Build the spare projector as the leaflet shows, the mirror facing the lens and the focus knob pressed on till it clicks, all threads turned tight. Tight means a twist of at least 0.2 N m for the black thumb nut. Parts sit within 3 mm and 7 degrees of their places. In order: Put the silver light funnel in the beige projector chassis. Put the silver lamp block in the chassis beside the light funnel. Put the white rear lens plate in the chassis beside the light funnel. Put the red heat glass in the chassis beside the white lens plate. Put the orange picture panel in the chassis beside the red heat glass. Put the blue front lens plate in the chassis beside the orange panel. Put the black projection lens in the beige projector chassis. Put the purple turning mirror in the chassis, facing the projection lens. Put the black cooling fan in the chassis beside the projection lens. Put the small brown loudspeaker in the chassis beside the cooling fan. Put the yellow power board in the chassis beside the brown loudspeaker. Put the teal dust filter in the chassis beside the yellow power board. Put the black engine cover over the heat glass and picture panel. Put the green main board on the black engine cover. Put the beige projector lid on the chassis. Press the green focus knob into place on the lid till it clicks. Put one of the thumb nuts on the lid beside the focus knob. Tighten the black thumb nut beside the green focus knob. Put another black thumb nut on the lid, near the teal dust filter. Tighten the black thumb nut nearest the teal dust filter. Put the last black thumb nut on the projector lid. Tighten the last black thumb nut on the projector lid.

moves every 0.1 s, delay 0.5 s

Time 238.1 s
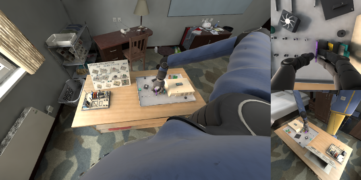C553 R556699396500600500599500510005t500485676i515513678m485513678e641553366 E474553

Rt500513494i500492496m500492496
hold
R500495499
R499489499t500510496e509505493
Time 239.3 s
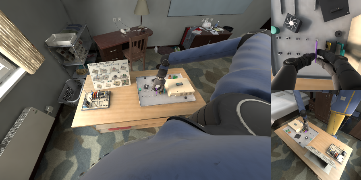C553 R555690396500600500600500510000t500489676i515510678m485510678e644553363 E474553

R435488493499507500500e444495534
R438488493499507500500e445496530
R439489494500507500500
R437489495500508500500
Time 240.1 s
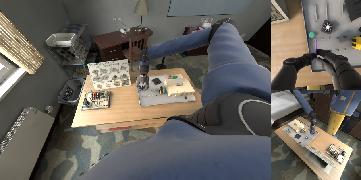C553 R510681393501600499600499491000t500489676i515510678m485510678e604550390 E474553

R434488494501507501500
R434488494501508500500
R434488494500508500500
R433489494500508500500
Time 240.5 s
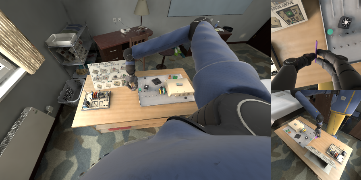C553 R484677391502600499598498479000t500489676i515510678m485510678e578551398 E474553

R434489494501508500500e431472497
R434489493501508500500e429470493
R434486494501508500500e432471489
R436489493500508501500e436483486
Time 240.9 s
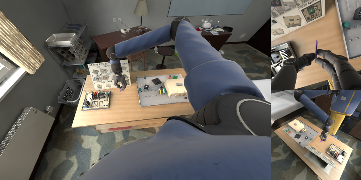C553 R460674390502600499595498470000t500489676i515510678m485510678e559552401 E474553

R436487495500507501500
R437490494500507500500
R435489494501508500500
R434489494501508500500
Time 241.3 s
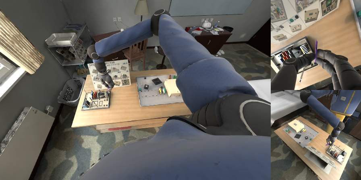C553 R429668387502600498590497457000t500489676i515510678m485510678e523541399 E474553

R436491493501508501500e439501472
R442498494501507501500e442493469
R452507495501506501500
R468522497
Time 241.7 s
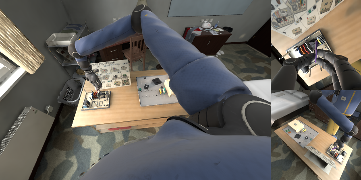C553 R406665386502600498586497449000t500489676i515510678m485510678e505539394 E474553

R484537498501502501500
R495545500
R500543500
R502537499
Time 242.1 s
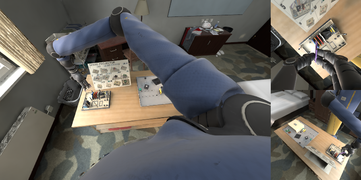C553 R378662384503600498579496439000t500489676i515510678m485510678e476538380 E474553

R502529499
R501519498e496520497
R500511498e496515497
R500504499e496508498
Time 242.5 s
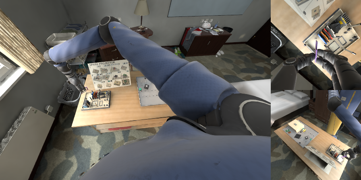C553 R371677384503600498577496437000t500489676i515510678m485510678e469550377 E474553

Re497506499
hold
R500498499500500500500
hold
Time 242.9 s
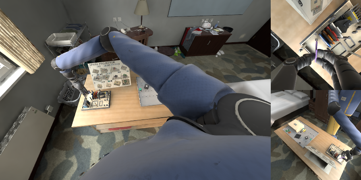C553 R371690384502600498577497437000t500489676i515510678m485510678e468559376 E474553

hold
hold
R501500499499500499500
R501501498498499499500
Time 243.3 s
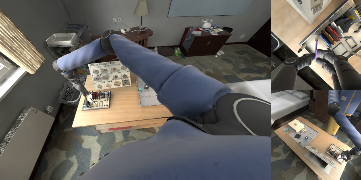C553 R371691384502600498577497437000t500489676i515510678m485510678e469559376 E474553

R501503498
R501504499
R500505499
R500504499500500500500
R500502499
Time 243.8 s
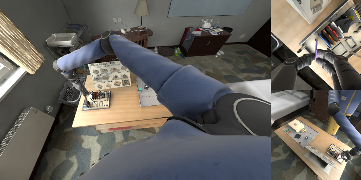C553 R371691384503600497577496437000t500489676i515510678m485510678e468559376 E474553

hold
R500499498
hold
hold
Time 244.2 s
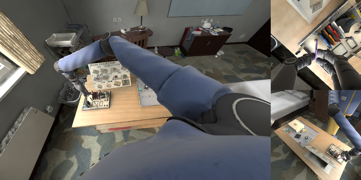C553 R372694384503600496578495437000t500489676i515510678m485510678e468561375 E474553

hold
R500503499
R500508499
R500510499
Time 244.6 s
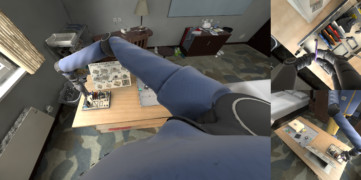C553 R372694384503600496578495437000t500489676i515510678m485510678e468562375 E474553

R500509499
R500505498
hold
hold
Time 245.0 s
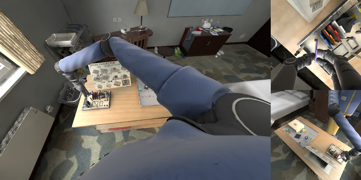C553 R372695384503600496578495437000t500489676i515510678m485510678e468562375 E474553

hold
hold
Rt500505498i500496498m500496498
Rt500499500i500499500m500499500
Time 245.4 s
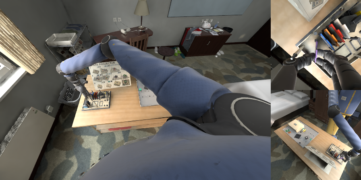C553 R372699384503600496578495437000t500489676i515510678m485510678e467565374 E474553

Rt500498500i500502500m500502500
Rt500497500i500503500m500503500
Rt500497500i500504500m500504500
Rt500497500i500504500m500504500
Rt500497500
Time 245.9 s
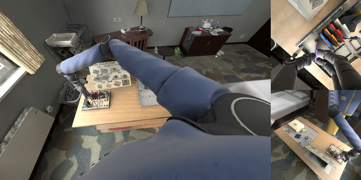C553 R372699384503600496578495437000t500489676i515511678m485511678e467565374 E474553

R500499499i500502500m500502500
Rt500498500
Ri500501500m500501500
R500495499
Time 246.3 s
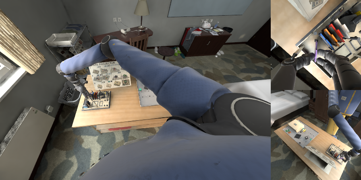C553 R372699384503600496578495437006t500485676i515514678m485514678e467565374 E474553

R500489499
R500479499
R501468499
R509464500
R523469504500499500500
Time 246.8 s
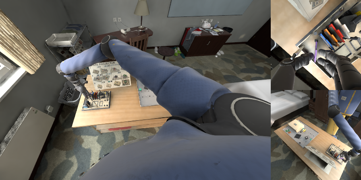C553 R372698384503600496578495437012t500482676i515517678m485517678e467564374 E474553

R540481508500497500500
R554491512499496500500
R562499513499496500500
R565501513500497500500
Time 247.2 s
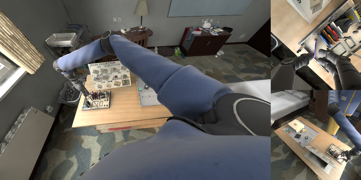C553 R373687384503600496578496437012t500482676i515517678m485517678e471557377 E474553

R566500512500496500500
R565500512500496499500e555489520
R565500513500496499500e554488516
R564500513499496500500e556493513
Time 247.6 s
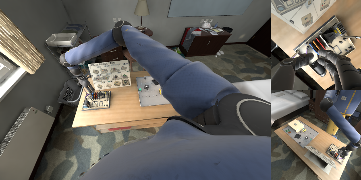C553 R393682388502600497581496441012t500482676i515517678m485517678e490551389 E474553

R565500513499496500500e560494512
R566501513500496500500
R565499514500496500500
R565501512500496499500
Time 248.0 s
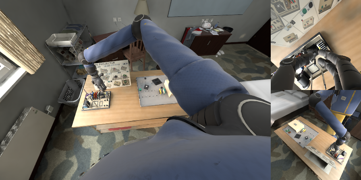C553 R420683394502600498584497446012t500482676i515517678m485517678e514546397 E474553

R565499513500496499500
R564500513500496500500e558493497
R565501512500496500500
R565500512500496500500
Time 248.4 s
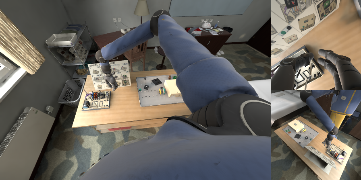C553 R444684399501600498587498450012t500482676i515517678m485517678e534545400 E474553

R565498513500496500500
R565500513501496499500e556497488
R565500512501496499500e553496486
R563500513500497500500e554497483
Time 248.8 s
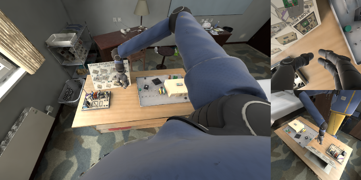C553 R474683405501600498590499456012t500482676i515517678m485517678e565539400 E474553

R561501512500497500500e556508480
R554500510501497500500e558523477
R545500508501497500500e550528478
R535505506500498499500
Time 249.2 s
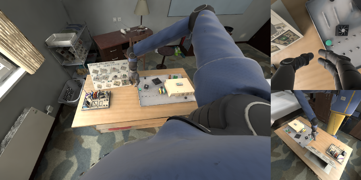C553 R498684410501600499592499461012t500482676i515517678m485517678e584540396 E474553

R521507504500498499500
R508508501
R501506500
hold
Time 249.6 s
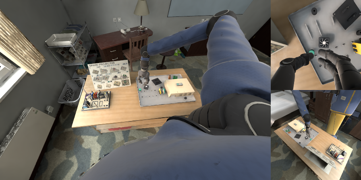C553 R522685415500600500594500465012t500482676i515517678m485517678e608542388 E474553

R500500498
hold
hold
hold
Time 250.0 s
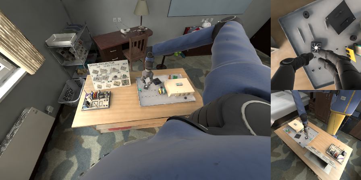C553 R529688417500600499594499467012t500482676i515517678m485517678e616547383 E474553

hold
hold
R500503500t500491500i500509500m500509500
R500510502t500483500i500517500m500517500
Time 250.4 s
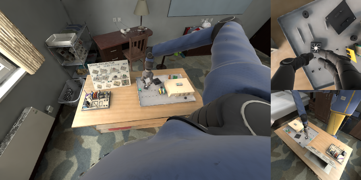C553 R530689417500600499594499467012t500482676i515517678m485517678e616548383 E474553

R501519504501499500500t500477500i500523500m500523500
R501525506
R501524504501499501500
R501520501
R500513499
R500508499
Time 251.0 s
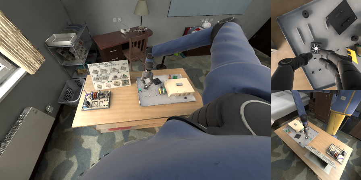C553 R530691417501600499594499467026t500475676i515523678m485523678e616549384 E474553

hold
R500500498
hold
hold
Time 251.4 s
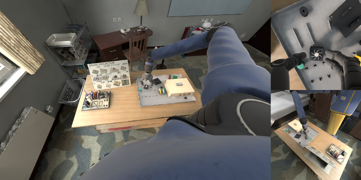C553 R530701419500600500595500468060t500458676i515540678m485540678e613554385 E474553

hold
Rt500505500i500495500m500495500
hold
Ri500495500
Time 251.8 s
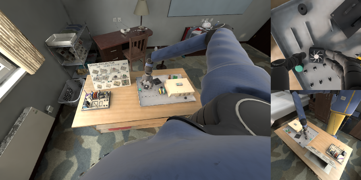C553 R530704419500600500595500468061t500458676i515541678m485541678e613556385 E474553

Rt500505500i500495500m500495500
Rt500505500i500495500m500495500
Rt500505500i500495500m500495500
Rt500501500i500499500m500499500
Rt500506499i500496499m500496499
Rt500512497i500491498m500492498
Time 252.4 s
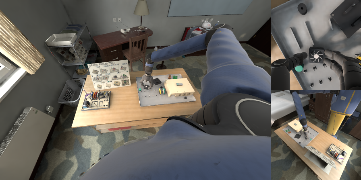C553 R530704419500600501595500468052t500462676i515536678m485536678e613556385 E474553

Rt500515496i500488497m500489497
R499495499e498498501
R499487499t500515496i500487497m500487497e500494500
R496478498e501489500
R491470495500499500500
R479469490500498500500m500488497
R462475485500497500500
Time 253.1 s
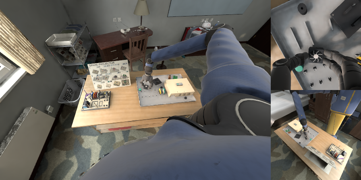C553 R530704419500600500595500468045t500466676i515534678m485533678e613556385 E474553

R448484479499495499500
R439485476499494499500e452495521
R436484475500494499500e450495520
R436484474500495500500e448495518
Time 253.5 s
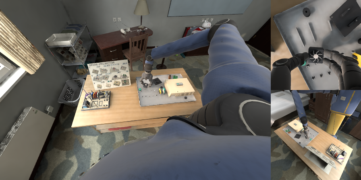C553 R526693418499600501595501469044t500466676i515533678m485533678e613549385 E474553

R438485473500495500500e448498515
R437482474500494501500e446496514
R437485473499494500500e445497512
R435483474499495500500e443495510
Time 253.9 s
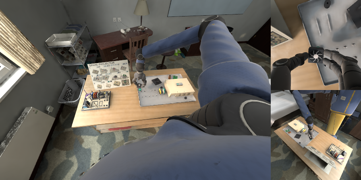C553 R503688409500600500597500477044t500466676i515533678m485533678e595548393 E474553

R436487473500495500500e442500507
R437484474500494501500e441497503
R436482474500494501500
R437484474500494500500
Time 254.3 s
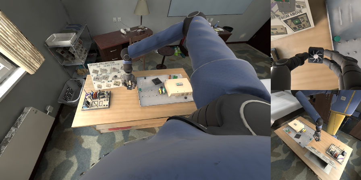C553 R477682399500600500599500485044t500466676i515533678m485533678e573546399 E474553

R437484474500495500500
R437485474500495500500e438496493
R437485474500495501500e439495490
R436484473500494501500
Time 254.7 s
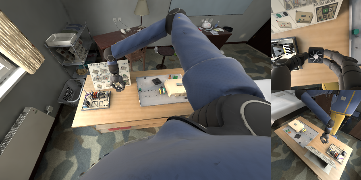C553 R451674388500600500600500492044t500466676i515533678m485533678e548542401 E474553

R438486473500494501500
R439486475500495501500
R447496479501496500500
R459514482501496500500
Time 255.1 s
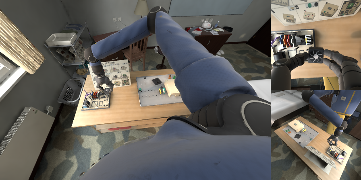C553 R425670378500600500600500500044t500466676i515533678m485533678e522541398 E474553

R474530488
R489541495500499501500
R498546499e492529497
R501547500e495529497
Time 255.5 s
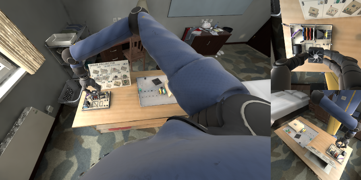C553 R400666369500600499600500507044t500466676i515533678m485533678e498541392 E474553

R500543499e495531497
R500536498e496529497
R500528499e497520497
R500517499e498514498
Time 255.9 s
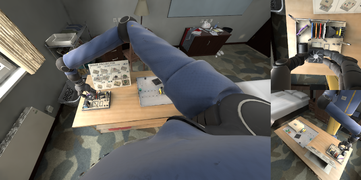C553 R394679366500600499600500510044t500466676i515533678m485533678e491548389 E474553

R500510499e500509499
hold
hold
hold
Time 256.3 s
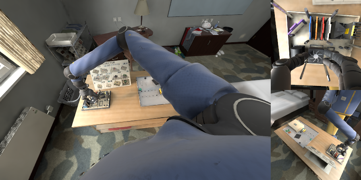C553 R394695366500600499600500510044t500466676i515533678m485533678e488559387 E474553

hold
hold
hold
hold
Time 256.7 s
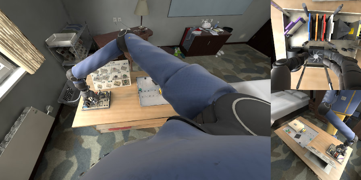C553 R393699366499600499600501510044t500466676i515533678m485533678e487562387 E474553

R501500497500499499500
R502502496
R501504496500499499500
R500505497
R500505498
R500504499
R500502499
hold
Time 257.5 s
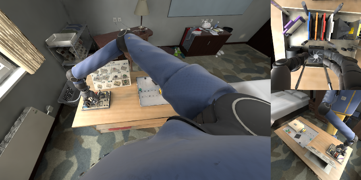C553 R394700366500600499599500511044t500466676i515533678m485533678e487563387 E474553

R500499499501500499500
hold
hold
hold
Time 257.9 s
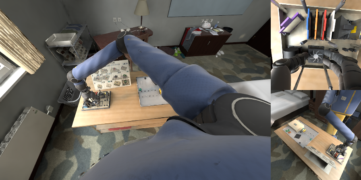C553 R394703366501600499599499511044t500466676i515533678m485533678e486564386 E474553

Rt500508498i500494499m500494499
Rt500501500i500499500m500499500
Rt500498500i500502500m500502500
Rt500497500i500503500m500503500
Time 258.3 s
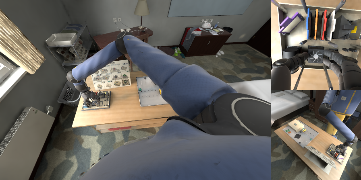C553 R394703366501600500599499511044t500466676i515533678m485533678e486564386 E474553

Ri500503500m500503500
hold
R499495498t500499500m500501500
R499489498
R499477499
R500464499
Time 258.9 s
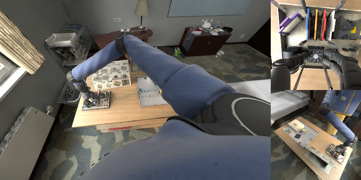C553 R394703366501600500599499511049t500463677i515535678m485535678e486564386 E474553

R502451499
R506440501
R519444508499501500500
R538460516499502500500
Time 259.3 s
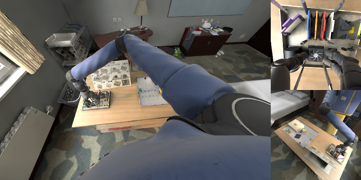C553 R394700366501600500599499511052t500462677i515537678m485536678e486563386 E474553

R555481523499503499500e552484519
R562495527500504499500
R563503527500504499500
R563505527500504499500
